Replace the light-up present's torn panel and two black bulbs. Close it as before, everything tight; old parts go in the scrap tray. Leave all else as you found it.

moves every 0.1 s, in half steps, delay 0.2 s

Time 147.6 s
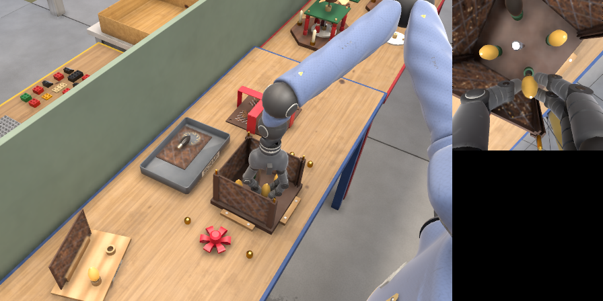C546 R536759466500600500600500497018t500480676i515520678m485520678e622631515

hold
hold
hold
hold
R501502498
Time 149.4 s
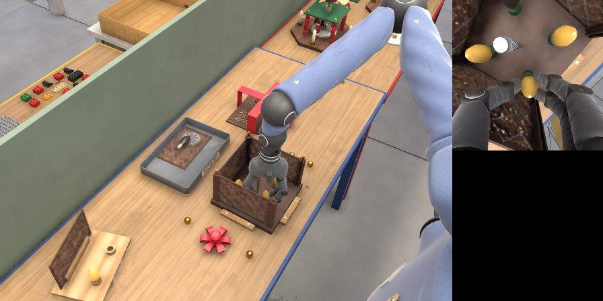C546 R536767466500600500600500497018t500479676i515519678m485520677e620636517

R501496498
hold
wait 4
R500498497500520500500
R500498497500540500500
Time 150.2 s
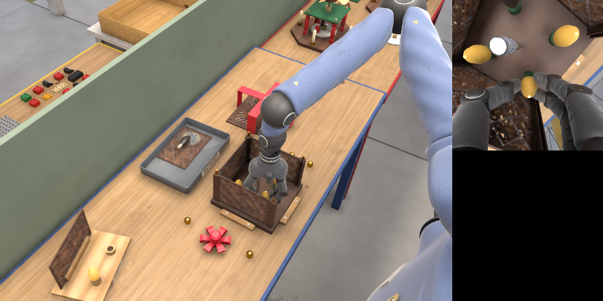C546 R536767467500600500600500497018t500479677i515519677m485519677e620637517

R500498500500550500500
R500498500500550500500e504506501
R501498498501550498500
R500498497501550498500
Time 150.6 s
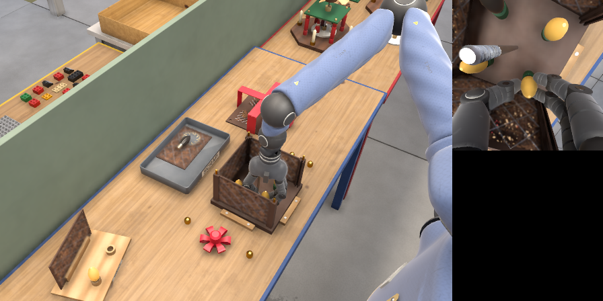C546 R536767467500600499595500470018t500479677i515519677m485519677e620638518

R500498500500550500500
R501498498502546501500
R501498498502528501500
R500498497500510500500
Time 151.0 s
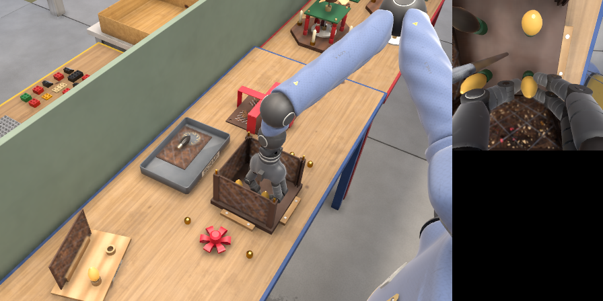C546 R536768467500600500581500441018t500479677i515519677m485519677e621639518

hold
hold
Rt500504498i500497499m500497499
Rt500499500i500499500m500499500
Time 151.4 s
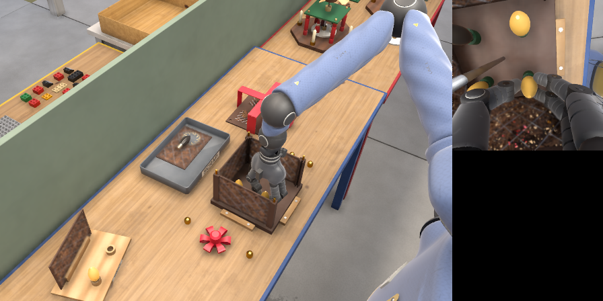C546 R536768467500600500573500431019t500478677i515519678m485520677e621640518

Rt500498500i500501500m500501500
Rt500497500i500503500m500503500
Rt500497500i500504500m500503500
R500498497500496500500t500498500
R500498497500480500500e497498498
R500496497500462500500t500499500
R499496494500452500500i500501500m500501500
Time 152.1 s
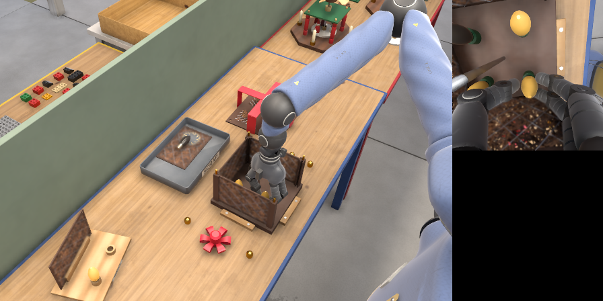C546 R536768467500600500574500432025t500475677i515523678m485523677e621640518

R500496497500454500500
R493494500502470501500
R488492499
R490492486e486492495
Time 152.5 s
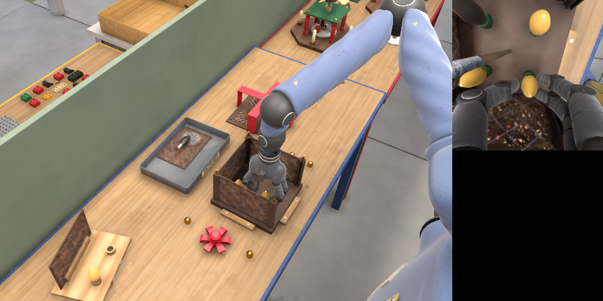C546 R535767467500600500591500458027t500474677i515524678m485524678e620639518

R497494473
R509496470
R519496479i500496499
R517496500
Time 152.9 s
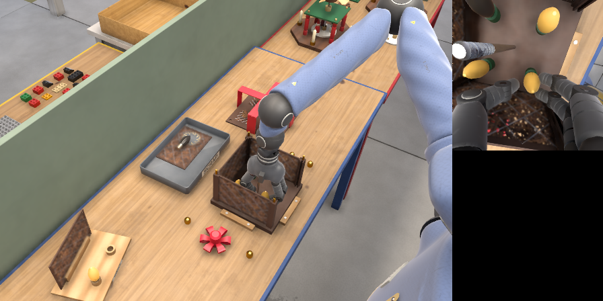C546 R534767464500600500593500462029t500474677i515527678m485524678e617637517

R510498514i500499500
R508498520
R509498521
R515498518t500503499
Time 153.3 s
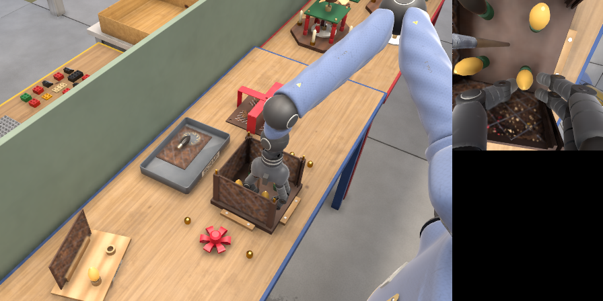C546 R537767464499600500593501462029t500472677i515524678m485524678e620637518

R514498515
R499496512t500504499i500501500
R481496509e490496498
R472498495
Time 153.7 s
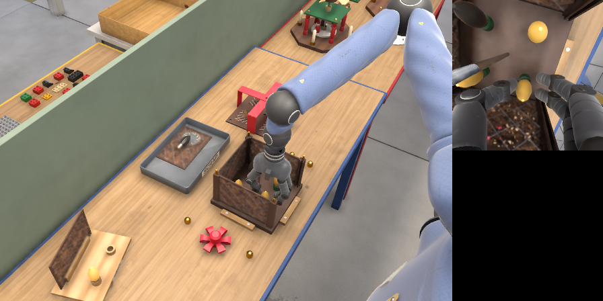C546 R539767469499600500592501462029t500472677i515524678m485524678e625639518

R473498479t500499500
R481498467m500497500
R494500464500500500500m500496500
R512498469i500497500
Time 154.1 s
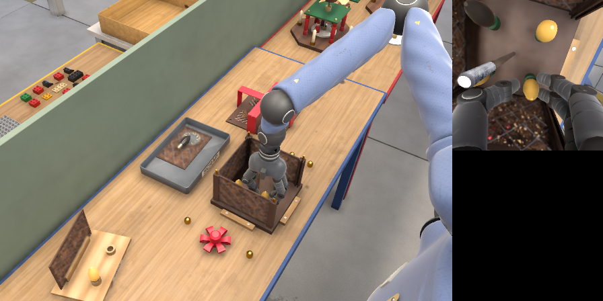C546 R535767468500600500593500462029t500475676i515525678m485528678e620637518

R523498482
R518498498m500501500
R508498513m500501500
R505498521t500502500
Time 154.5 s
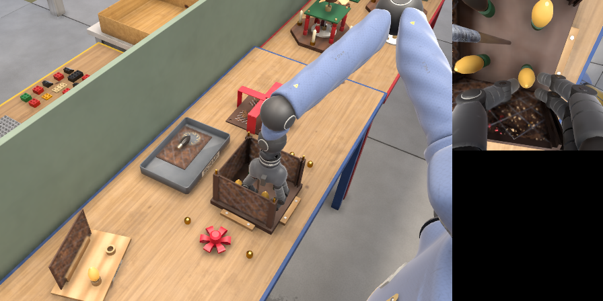C546 R536767463500600500593500462029t500473677i515525678m485524678e619638518

R509498521e523502502
R515498518t500503500
R514496515
R499498512t500504499
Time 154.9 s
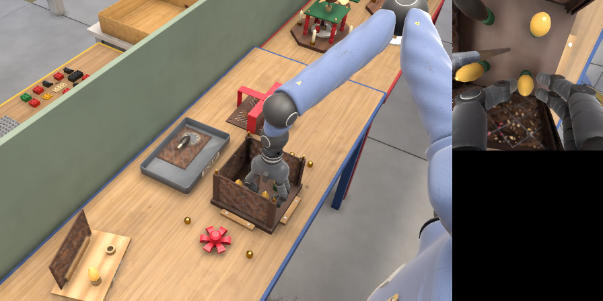C546 R537767466500600500593500462030t500472677i515524678m485525678e622638518

R481498509t500505499
R472498495t500502499
R473496479t500499500
R483498466m500497499
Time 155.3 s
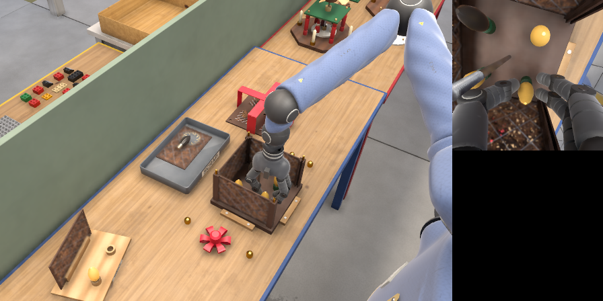C546 R537767470500600500593500462027t500476677i515524678m485526678e622638518

R495500465m500495499
R511498471m500498499e497496498
R521498481i500497499m500499500e514496500
R518496498e522506503
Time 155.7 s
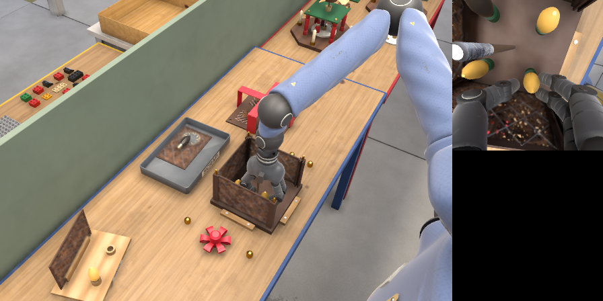C546 R534767464500600500593500462029t500474677i515527679m485524678e617637517

R510498514
R508498520
R509498519t500503499
R515498518t500504499
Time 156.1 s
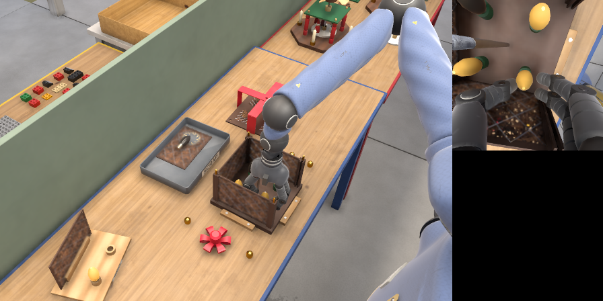C546 R537767464500600500593500462030t500472677i515524678m485524678e620637518

R516498516
R500498514t500505499
R481496509
R472496495t500502499
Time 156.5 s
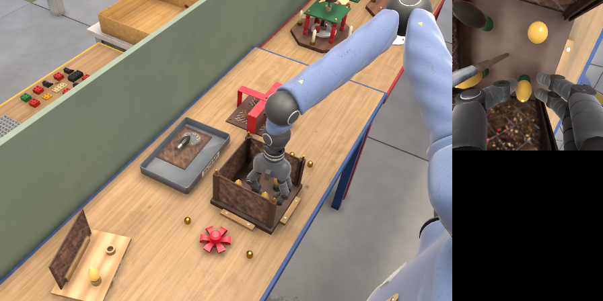C546 R539767468500600500593500462030t500472677i515524678m485524678e625639518

R475498480t500499500e467492494
R484498481e476496495
hold
Rt500499500m500496499
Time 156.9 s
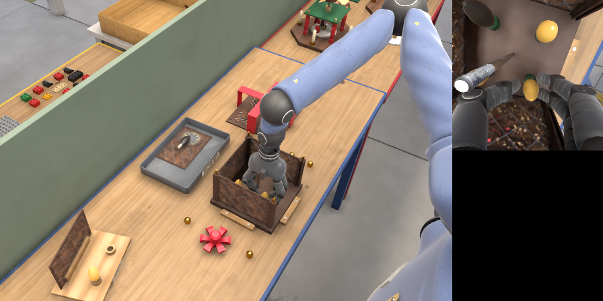C546 R535767468500600500593500462028t500476676i515524678m485528679e620638518

Ri500499500m500496499
R498496496m500495499
R497496483
R499496470m500495498
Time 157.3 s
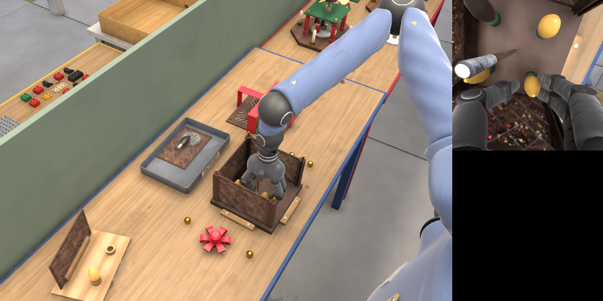C546 R534767467500600500593500462029t500474676i515525678m485527679e619637517

R509496470i500497499m500498499
R521498481m500501500
R520498499i500497499m500502501
R510498514i500499500m500502501
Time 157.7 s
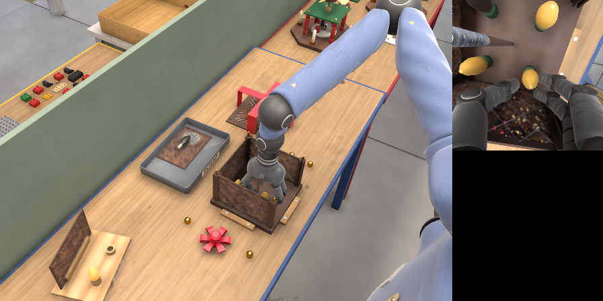C546 R534767463500600500593500462027t500474676i515526679m485522677e617637517

R506498519i500501500
R511498520i500501500
R515498518t500503500
R514498515e523504502
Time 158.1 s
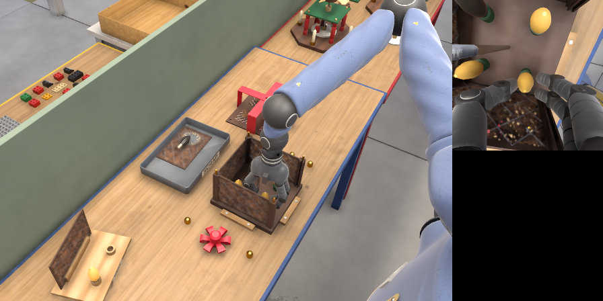C546 R537767465500600500593500462029t500472677i515524678m485524678e621638518

R498498513t500504499e507498500
R481496509t500504499
R472496495
R475498480t500499500
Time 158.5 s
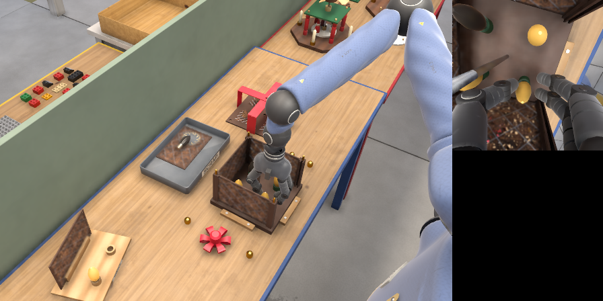C546 R538767470500600500593500462028t500474677i515525678m485524678e623638518

R483498483m500497499
hold
Ri500499500m500495498
hold
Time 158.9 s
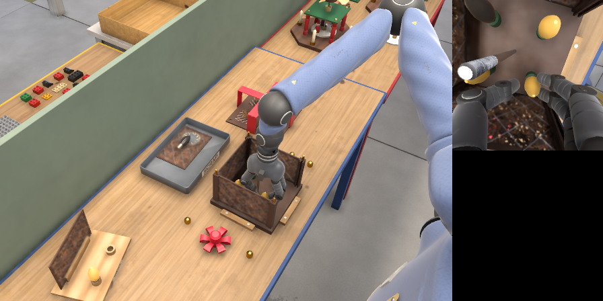C546 R534767467500600500593500462030t500474676i515525678m485528679e619638518

R499498494i500498500m500494498
R498498482i500498500
R499498470m500494499
R509498470i500496499m500498500
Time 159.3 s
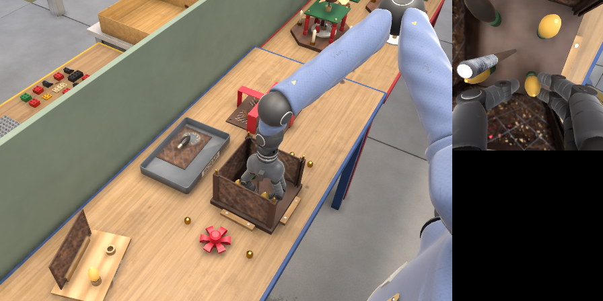C546 R534767467500600500593500462030t500474676i515526678m485527678e619638518

R521498481m500502501
R520498499
R510498514i500501500
R505498521t500502500e520502502
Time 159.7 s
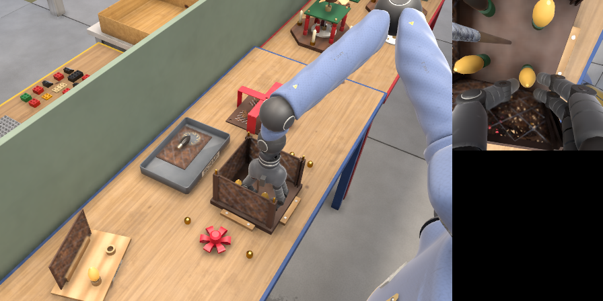C546 R536767463500600500593500462027t500474676i515524678m485522677e618638517

R508498520m500501500
R515498518t500503499
R514496515
R499496512t500504499
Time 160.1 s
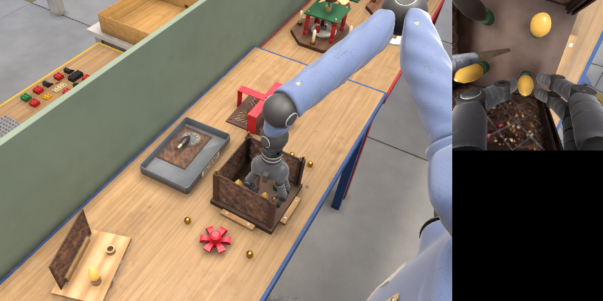C546 R538768467500600500593500462030t500472677i515525678m485524678e623638518

R480496508
R472498495t500502500
R473498479t500499500
R483498468
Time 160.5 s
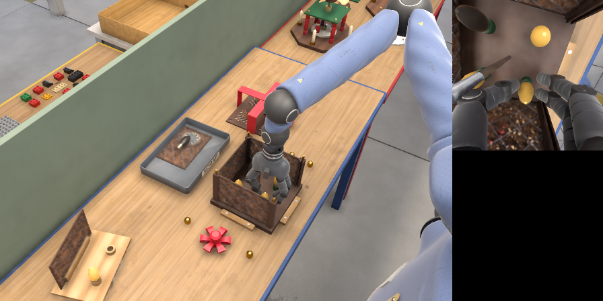C546 R536767470500600500593500462028t500475676i515525678m485526678e622639518

R495500465m500495499e476498495
R512500469e497496498
R522498479i500497500m500499500e512504501
R518496498
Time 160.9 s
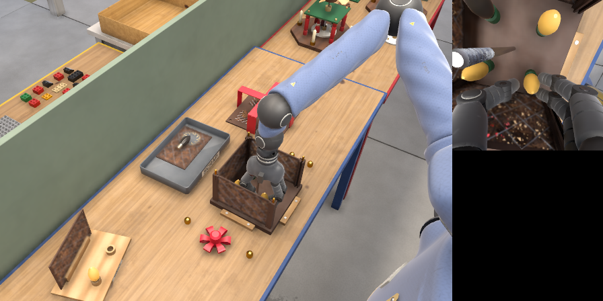C546 R534768465500600500593500462029t500474676i515527678m485525678e617638517

R508498513t500501500i500499500
R508500520
R511498520t500504500
R515496518t500504499
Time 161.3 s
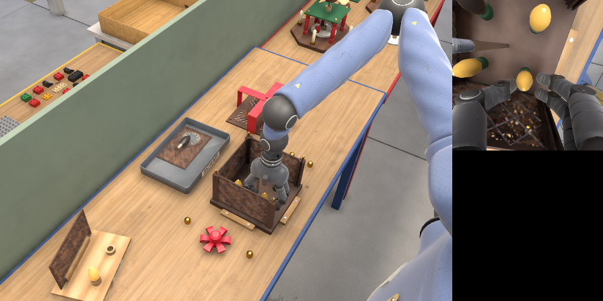C546 R537768465500600500593500462030t500471677i515524678m485524678e620638518

R514498515t500505499
R500498514t500505499
R481496509t500505499
R473496493t500502499
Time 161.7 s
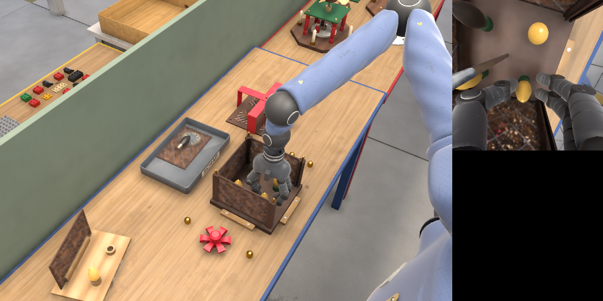C546 R539768469500600500593500462029t500473677i515524678m485524678e625639519

R475498480501496498500t500499500e466494496
R489498480502480501500t500498500e482490495
R505498486502462501500m500496499
R510496493499452502500m500496499
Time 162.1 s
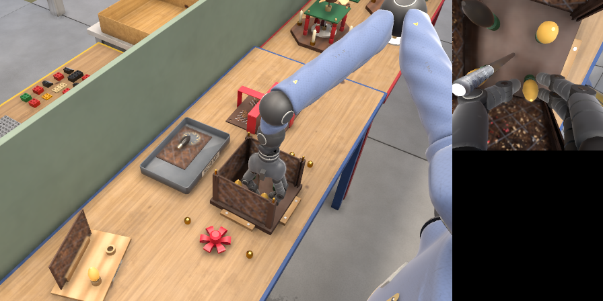C546 R535768468500600500593500463027t500476676i515524678m485528679e619638518

R505498496500454500500t500499500m500498500
R500498497500470500500m500499500
Rm500501500
Rm500501500
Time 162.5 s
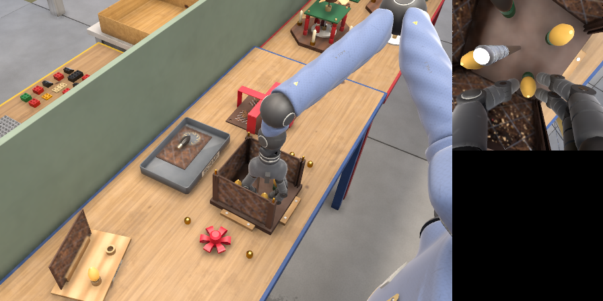C546 R536768467500600500600500493027t500474676i515524678m485524678e619637517

hold
hold
hold
Rt500504500i500495500m500495500
hold
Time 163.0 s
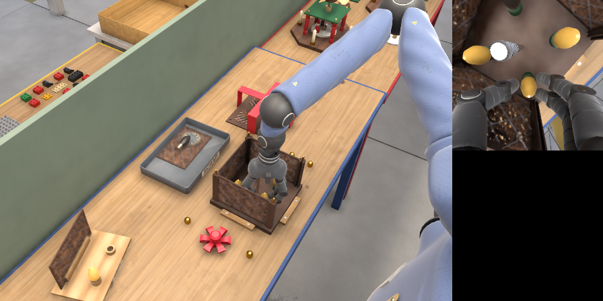C546 R535768467500600500600500498028t500474676i515524678m485524678e619637517

Rt500504500i500495500m500495500
Rt500504500i500496500m500500499
Rt500503499i500498499m500497499
Rt500508496i500494497m500492497
Rt500513495i500491496m500488496
